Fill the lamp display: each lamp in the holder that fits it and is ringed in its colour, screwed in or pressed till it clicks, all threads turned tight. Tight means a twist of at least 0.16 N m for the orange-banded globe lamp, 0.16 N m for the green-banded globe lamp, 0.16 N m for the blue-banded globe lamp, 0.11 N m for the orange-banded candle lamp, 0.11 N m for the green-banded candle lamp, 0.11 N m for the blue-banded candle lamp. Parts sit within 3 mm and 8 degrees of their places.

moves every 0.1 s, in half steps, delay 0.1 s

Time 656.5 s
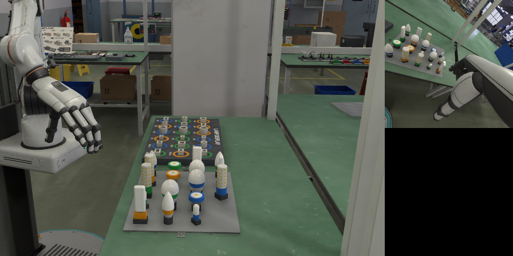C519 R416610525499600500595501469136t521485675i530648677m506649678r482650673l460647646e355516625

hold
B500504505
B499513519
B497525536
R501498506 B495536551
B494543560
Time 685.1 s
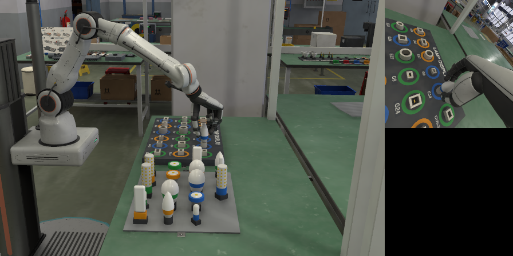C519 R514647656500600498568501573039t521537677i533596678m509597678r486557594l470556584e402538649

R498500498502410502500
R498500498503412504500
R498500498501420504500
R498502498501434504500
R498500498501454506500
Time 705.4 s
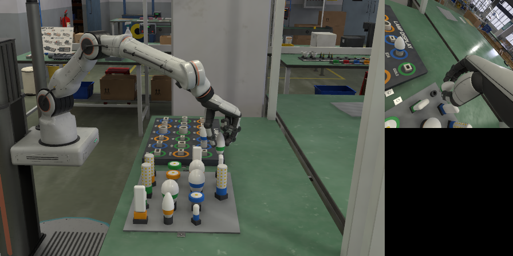C519 R528632594500600499587501550027t521541676i534589678m509590677r486558584l470558575e413554626

R490398532502490500500
R484418559500482502500t502515496m499494498r500502498l500501498
R479442584500476502500
R475472604500472502500
R472496607500470502500i498491497r499502499
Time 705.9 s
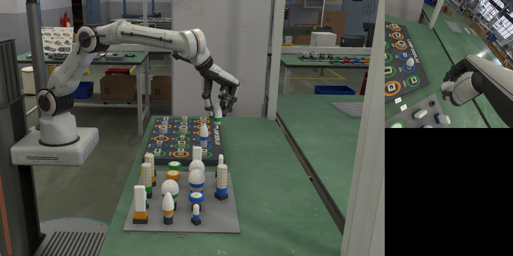C519 R524610611500600499577501564026t521542676i535589679m509590677r486560580l469559572e409546633

R472512609502468502500
R472516609502468502500
R472518611502470502500
R472518609502470502500
R472520611502468502500
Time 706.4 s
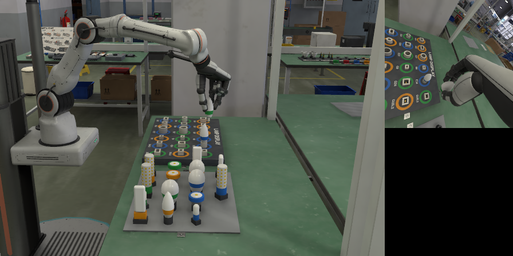C519 R517614640500600498556501583026t521542676i534589678m509590677r485561579l469559572e404541643

R472520611502470502500
R470520611502470502500
R470518609502468500500
R472518607502468500500
R474518606502470502500
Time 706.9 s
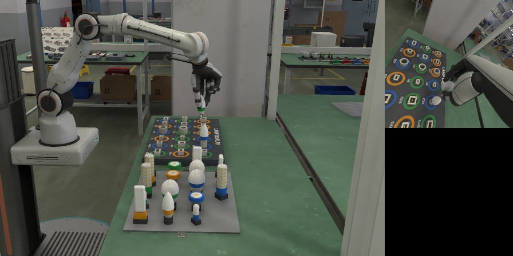C519 R510618666500600498532502595026t521542676i534589678m509590677r485561579l469559572e403539650

R472518609502470502500
R472518607502470500500
R471518605502470500500
R471518605502470502500
R472518607502470502500
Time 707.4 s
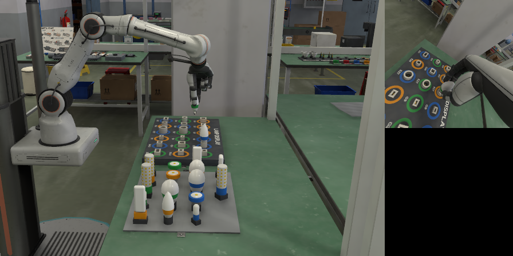C519 R503623695500600498504502600026t521542676i534589678m509590677r485561579l469559572e404539659

R473516604502470500500
R472516607504470499500
R471518605502472500500
R473520604502472500500
R473526602502470502500
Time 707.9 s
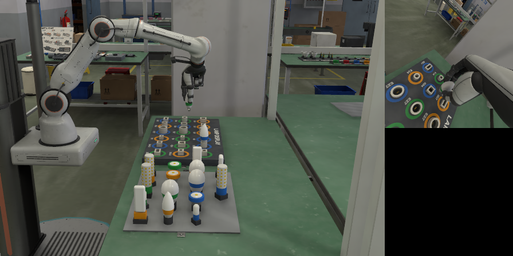C519 R495629727500600498474502596026t521542676i534589678m509590677r485561579l469559572e410544672

R476534590502474502500
R481540571502480500500
R488538544504488499500
R492532519504494499500
R497518504
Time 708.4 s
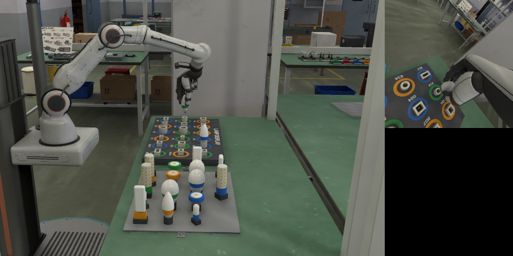C519 R491639744500600499458501591026t521542676i534589678m509590677r485561579l469559572e415550680

hold
hold
hold
hold
hold
R497498494
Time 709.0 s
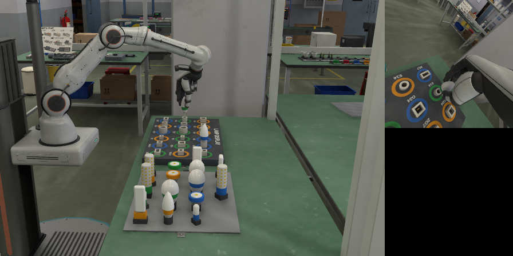C519 R491640744500600500458500591026t521542676i534589678m509590677r485561579l469559572e416551680

hold
hold
hold
R500500498
R500504498498500502500
R500508498
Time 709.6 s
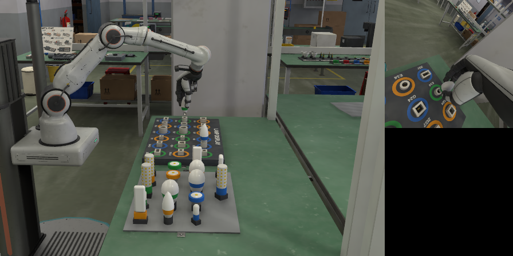C519 R491641743499600499458500591026t521542676i534589678m509590677r485561579l469559572e416551680

R498510500500500502500
R498508498
R498510498
R498510498
R498510498
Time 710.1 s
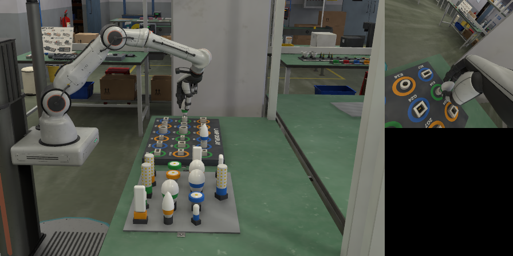C519 R491644744498600499458500591026t521542676i534589678m509590677r485561579l469559572e417552680

R498508498
R498508498
hold
R498500498
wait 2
R497500496500508498500
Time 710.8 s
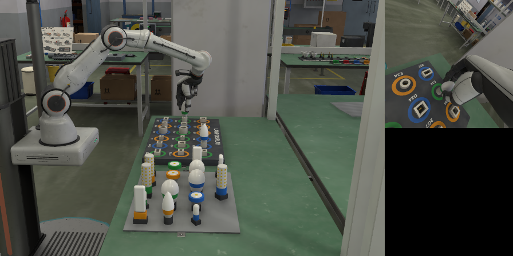C519 R491646744498600499458500591026t520542676i534589678m508590677r485561579l469559572e418553681

R497500496501516496500
R498500498502530498500t502513497i498490497m500495498
R498500498500544498500
R498500498500564498500
R497500496500580498500
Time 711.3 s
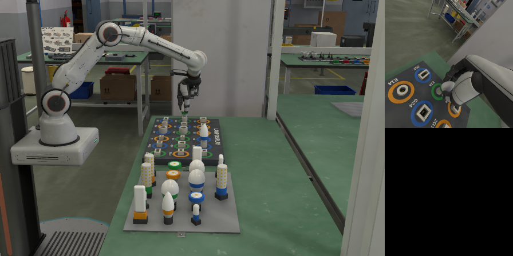C519 R491646744499600499478501598026t520542676i534589678m509590677r485561579l469559572e412547678

R497500496500584498500
R497500496500578498500
R496500497501570496500
R496500497499558496500
R497500496500550498500
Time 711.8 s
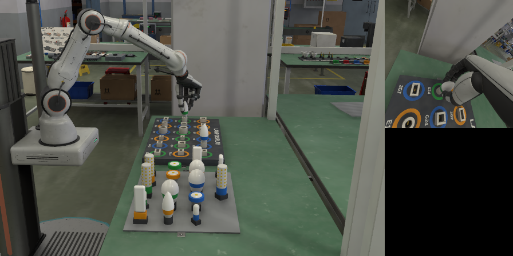C519 R491646744499600499548501588026t520542676i534589678m509590677r485561579l469559572e395536674

R497500496500544498500
R496500497498538498500
R497500496498536498500
R497500496498534498500
R497500496498532498500
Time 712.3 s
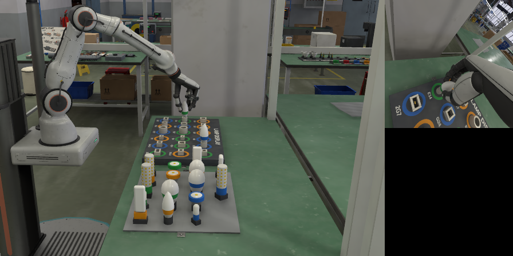C519 R491646744499600500579501562026t520542676i534589678m509590677r485561579l469559572e388533675

R496500499498530500500
R496500497500532500500
R497500496498536500500
R497500496498538500500
R496500497498544498500
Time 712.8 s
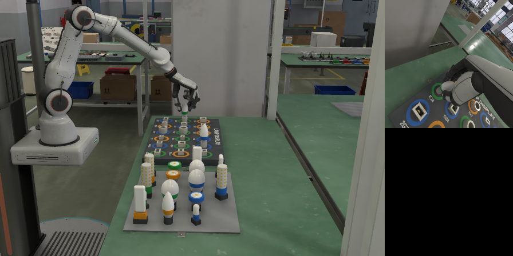C519 R491646744499600500594501535026t520542676i534589678m509590677r485561579l469559572e386533676

R497500496498556498500
R498500498498564500500
R498500498498576500500
R498500498498588500500
R498500498496592501500
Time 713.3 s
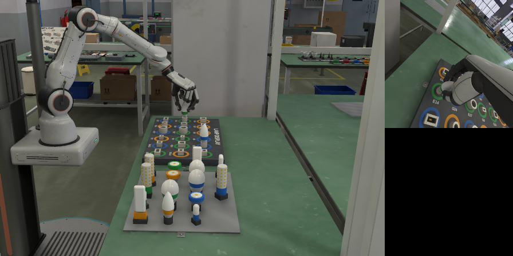C519 R491646744500600500596500473026t521542676i534589678m509590677r485561579l469559572e389537687

R498500498496594501500
R498500498498594500500
R497500496498592502500
R498500498498580502500
R498500498498566502500
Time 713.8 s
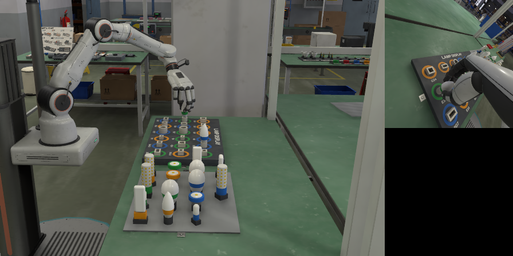C519 R491646744501600500543500410026t521542676i534589678m509590677r485561579l469559572e403552703

R498500498498544502500
R498500498500520502500
hold
R496500497
hold
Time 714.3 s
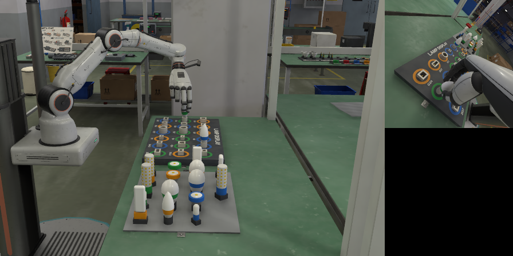C519 R491646744500600499518499402026t521542676i534589678m509590677r485561579l469559572e408558706

R498498498500500500500
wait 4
R498498498500498500500t501507498i499494498m500498499
R497500496500496500500t500501500i500499500m500499500
R496500499500494500500t500499500i500501500m500501500
R498500498500492500500t500499500i500502500m500502500
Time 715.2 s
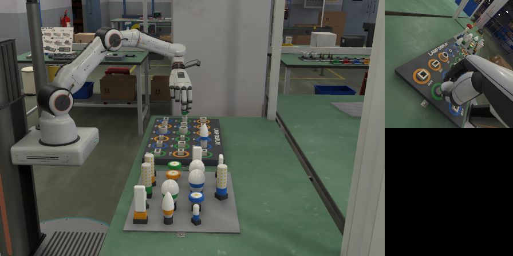C519 R491646744500600499520499402028t521540677i535590678m509590677r485561579l469559572e407558705

R498500498500488500500t500498500i500502500m500503500r501500500l499500500
R498498498500482500500t500498500i500502500m500503500
R498496498500468500500t500496500i499506500m500504500r501499502l500499502
R498496498500452500500t500498500i499505500r500499506l501497507
R497496496500434500500m500502501r500498505l501498505
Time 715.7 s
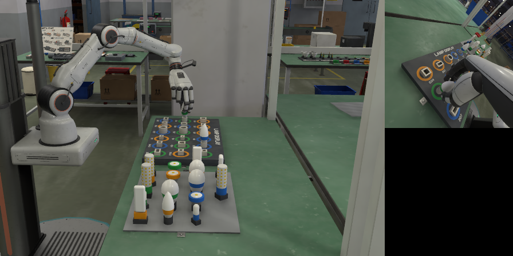C519 R491647744499600499545499411038t521536677i534596678m509595677r487560582l468558575e402551702

R497496496502420498500r499497509l502498507
R498494498502412498500r499499505l502499506
R498496498502408498500r499501505l501499506
R497496496502408500500r500500503l500500503
R496496497502406500500m500501500
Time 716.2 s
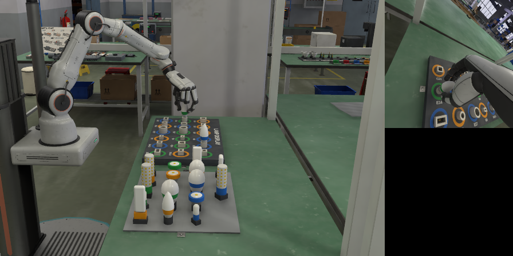C519 R491647744499600498593500463039t521536677i534597678m509596678r485559591l470556584e392539690

R497494496504416497500r500499502
R497496496504430497500
R500496498504446499500r500499501
R502496498502456500500
R501494496502462500500
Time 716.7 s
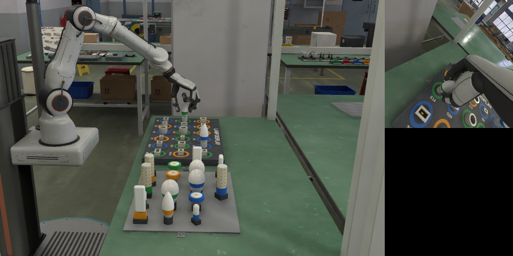C519 R490647744500600498596501529039t521536677i534597678m509597678r486557594l469556584e386533678

R499496496502466500500
R501498496502470500500
R502498498502470500500
R500498498502470500500
R500498498502470502500
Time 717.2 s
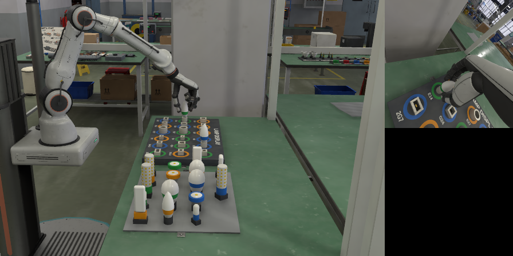C519 R491647744501600498580501559039t521536677i534597678m509597678r486557594l469556584e388533675

R499498496502468502500
R500496498502464502500
R500496498502458500500
R500498500502452502500
R500498498502446502500
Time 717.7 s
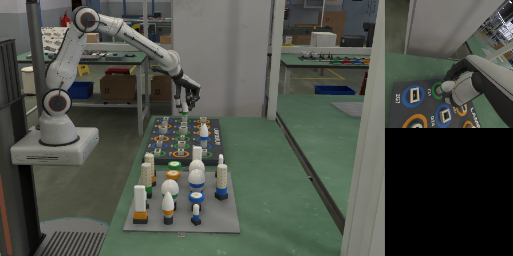C519 R491647743501600498558501582039t521536677i534597678m509597678r486557594l469556584e391534674

R500496498502438502500
R500496498502428502500
R500498498502418502500
R500498498500414502500
R500498498501428504500
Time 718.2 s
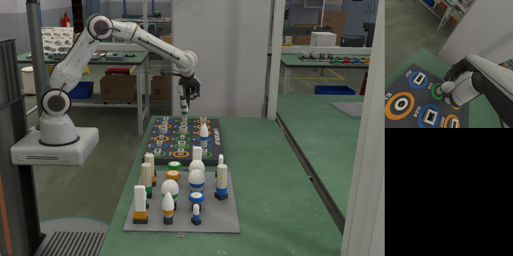C519 R491647744502600499496501600039t521536677i534597678m509597678r486557594l469556584e405541676

R500498498501446504500
R499498496501472504500
hold
R498498498
hold
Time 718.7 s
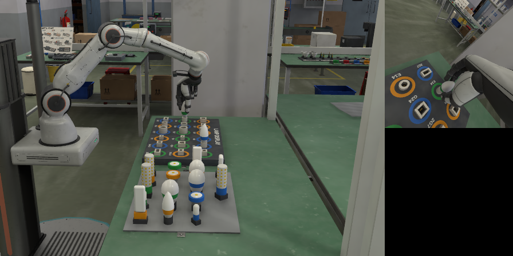C519 R491647743500600500463500593039t521536677i534597678m509597678r486557594l469556584e415550680

hold
R498498498500504500500t500501500i500497500m500498500
R498498498500508500500t500505500i500494500m500494500
R498498498500508500500i500494500
R498498498500508500500t500505500i500493500m500494500
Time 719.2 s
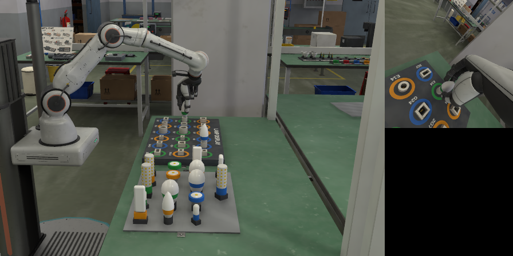C519 R491647744500600500467500594032t521539677i534593678m509593678r486557594l469556584e415550679

R498498498500512500500t501500500i500493500m500494500
R498496498500516500500t501502499i500498499m500499499
R497498496500522498500t501509498i499497498m500497498r500500498l501500498
R497498496500532498500t502514497i499495498m500495497r500500496l501501496
R497496496500556498500t502515496i499493498m500494497r500500496
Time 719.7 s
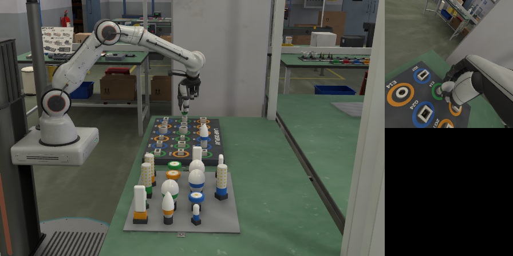C519 R491647744500600499486501599027t521541676i534590678m509591678r486557592l470556582e410545678

R498496498500580498500t502514497i499492498m500493498r500500496l501501496
R498496498502582498500t501513497m500493498r500500496l501501497
R498496498502574498500r500501496l501501497
R498498498500564498500r500501496l500501497
R496498497499558496500
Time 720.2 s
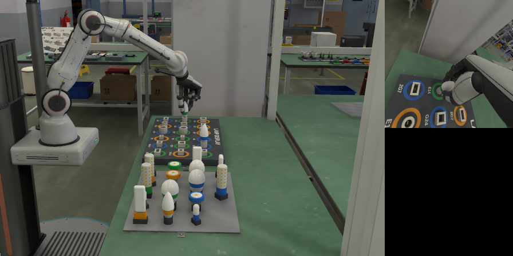C519 R491647744499600499547501588027t521542676i534589678m509591678r486557586l470558577e397537675

R496496497499548496500r500501496l500501497
R498498498498540498500
R498498498498536498500m499492497r500501497l500501497
R498498498498532498500r499502498
R498498498500530498500
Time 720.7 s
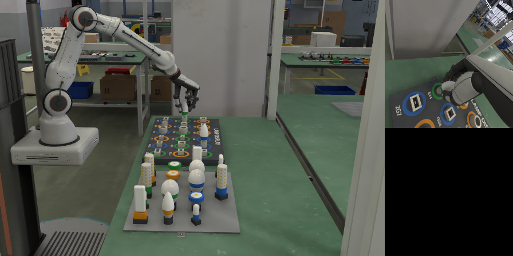C519 R491647744500600499579501562027t521542676i534590678m509591678r486559581l469559573e389533675

R498498498500530500500
R498498498498530500500t502513497r500502499
R498498498498532500500
R497498496498536498500
R497498496498540500500
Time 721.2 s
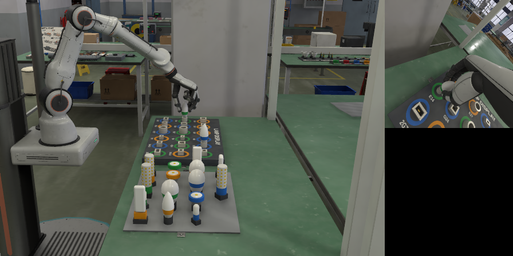C519 R491647744500600499593501536026t521542676i534590678m508590678r486561579l469559572e386533676

R498498498498548500500
R498498498498558500500
R498498498498568498500
R498498498498582498500
R498498498498590500500
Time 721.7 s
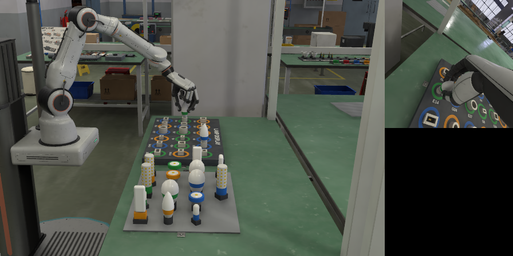C519 R491647744500600499599500484026t522542677i535590678m508590678r486561579l469559572e387535682

R500498498498594500500
R500498498498594500500
R498498498498592502500
R498498498498588502500
R498498498498576502500
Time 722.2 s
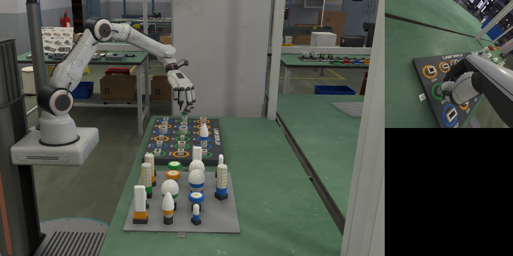C519 R491647744501600499552499415026t522541677i534589678m508589678r486561579l469559572e398547698

R498498498500560502500
R498498498500536502500t500514497m501494498
hold
hold
R496498499500500502500t501509497i498495498m500496498
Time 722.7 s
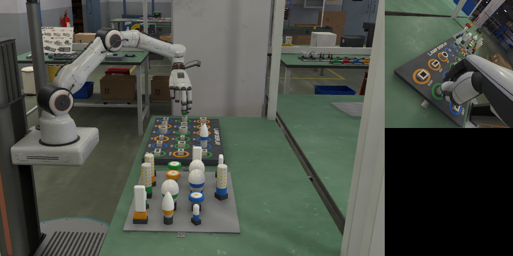C519 R491647744501600499517499402026t521542677i534589678m509590678r486561579l469559572e408558706

hold
Rt500508498i499495499
R497496496500498500500t500503500i500498500m500499500
R497496496500496500500t500500501i501500500m500500501
R498498498500494500500t500499500i500501500m500501500
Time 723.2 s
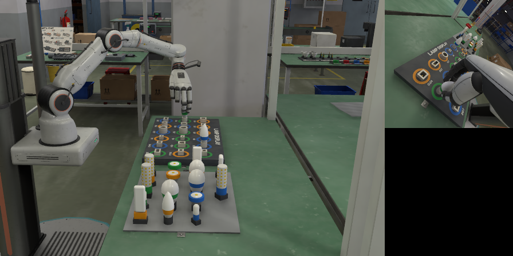C519 R491647744500600499518499402028t521540677i534589678m509590678r486561579l469559572e408558706

R498498498500492500500t500499500i500502500m500502500
R498498498500488500500t499498500i500503500m500503500
R498498498500482500500t500496500i500506500m500505500r500499501l500499501
R498498498500468500500m500505500r500496504l501498505
R498496498502454500500t500499500i499503500r500497509l500498504
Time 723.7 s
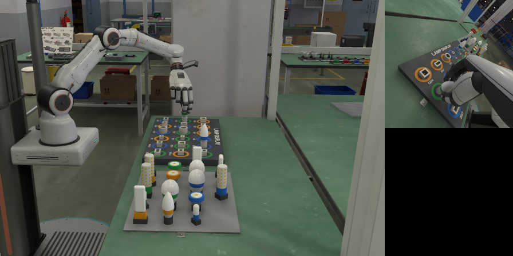C519 R491647744499600499531499405037t521536677i535595678m509595678r486560580l469559573e406556705

R498496498502436500500r500500507l501498507
R497496496500420498500r500499504
R496496497502412498500t500500499r500500503l500500504
R496494499502408500500r500500503l500500502
R498496498502408500500r500500503l500500502
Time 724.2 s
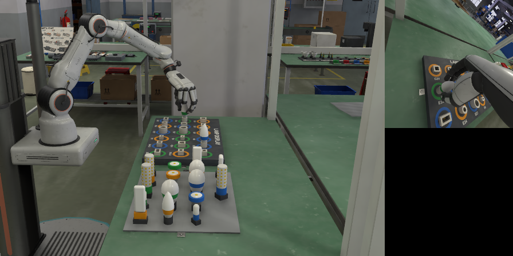C519 R491647744499600498584500446039t521536677i534597678m509597678r486558590l469556581e394542694

R498496498502408498500r500500503l501500502
R497496496504418497500l501500502
R497496496504430499500r500499502
R499496496504442499500r500499501l500499501
R499496496502452500500
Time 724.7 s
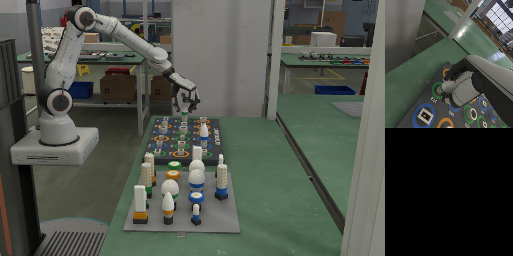C519 R491647744499600498598501519040t521536676i534597678m509597678r486557594l470556584e386534680

R500494498502460500500
R500496498502466500500
R501498496504470499500l501500500
R499498496502470500500
R499498496502470500500
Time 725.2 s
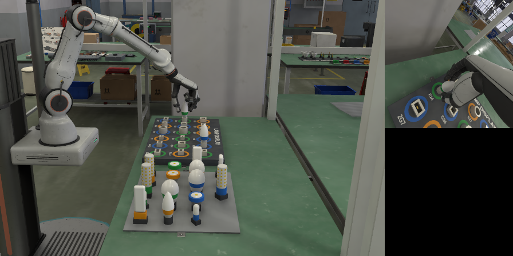C519 R491647744500600498586501551040t521536676i534597678m509597678r486557594l470555584e387533676

R500498498502470500500
R500498498502468502500
R500498498502464502500
R500496498502460502500
R500498498502454502500
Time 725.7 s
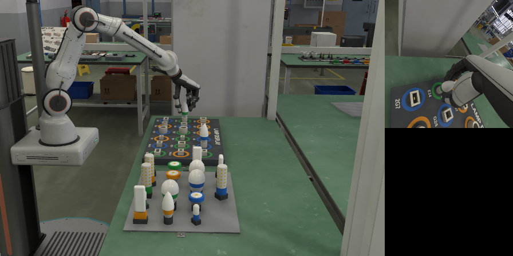C519 R491647744500600498566501576040t521536676i534597678m509597678r486557594l470555584e390534675

R500498500502448500500
R500498498502438502500m500499499
R500498498500430502500
R499498496500420502500
R500498498500414502500
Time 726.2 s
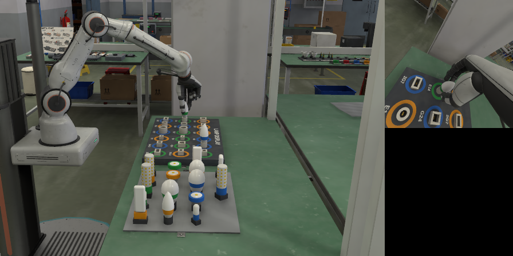C519 R491647744501600499514501599039t521536676i534597678m509596678r486557594l470555584e401539675

R499498496501426504500
R499500496501444504500
R497500496501470504500
hold
hold
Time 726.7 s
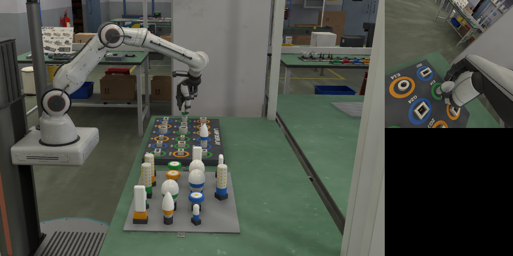C519 R491647744501600500464500593039t521536676i534597678m509596677r486557594l470555584e415550679

hold
R500498498500504500500t500502500i500495499m500497500
R498498498500508500500t500504500i500494499m500496500
R498496498500510500500i500494500m500496500
R498496498500510500500t500504500i500496500m500496500
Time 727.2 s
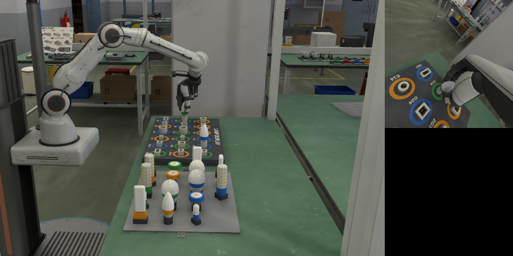C519 R491647744500600500468500595032t521539676i534592678m509593678r486557594l470555584e415550679

R498498498500510500500t500503500i500499500m500496500
R498498498500514500500t500499500i500501500m500499500
R497498496500522500500t500504499i499497499m500499499r500500499l500500499
R497498496500532498500t501509498i499494499m500497499r500500496l500500497
R498498498500558498500t501510498m500496498l501501496
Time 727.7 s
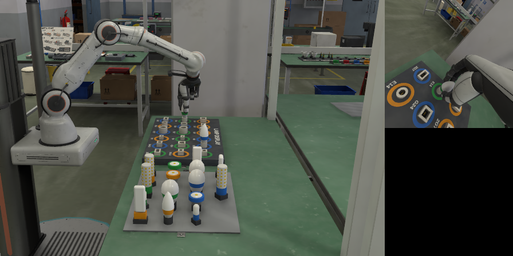C519 R491647744499600499483500599029t521540676i534590678m509592678r486557593l470555584e412547678

R498498498500580498500t501510498i499494499m499494498r500500496l501501496
R497498496500582498500t501511497i499494498r500500496l501501496
R497498496500574498500t502512497r500500496
R497498496499562496500t502511497m500494498r500501496l500501497
R497498496499556496500i499493498r500501496l500501497
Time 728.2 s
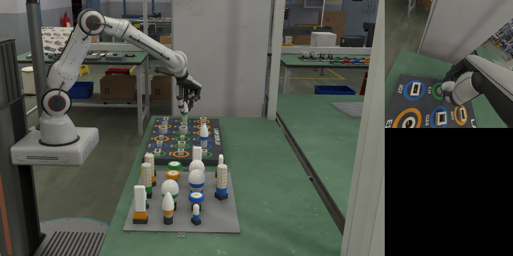C519 R491647744499600499548501588027t521542676i534590678m508591677r486557586l470557578e397537675

R498498498499548496500
R498498498498540498500r499501496l500501497
R498498498498536498500
R498498498498532498500
R497496496500530498500t500510498r500502499l500501499
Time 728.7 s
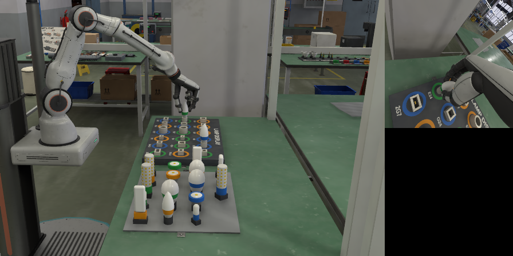C519 R491647744500600499579501562027t522542676i534590678m509591677r486558581l469559573e389533675

R497498496500530500500
R498498498498530500500
R498498498498532500500r499502499
R497498496498536500500
R497498496500540500500
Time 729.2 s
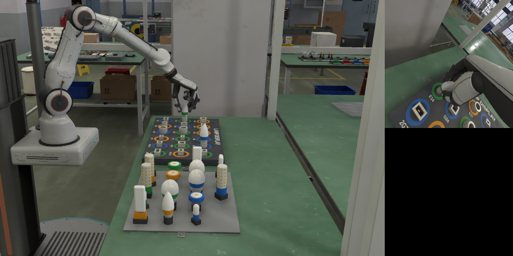C519 R491647744500600499593501536027t521542676i534590678m509591678r486561580l469560572e386533676

R497498496498548500500
R498498498498560498500
R498498498498568498500
R497498496498580500500
R499498496498592500500
